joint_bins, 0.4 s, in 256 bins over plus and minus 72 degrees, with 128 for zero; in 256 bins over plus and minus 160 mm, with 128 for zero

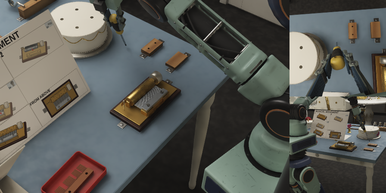R joints -15 65 -31 53 10 58 63, 736 -69 944, 15 -32 -94, -91 -42 0, 31. Torso joints 404. Base. Camera -241 629 1859, 52 -44 -73, -64 -77 1

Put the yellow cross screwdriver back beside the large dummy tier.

121 130 128 136 128 121 135 0 128 128 128 128
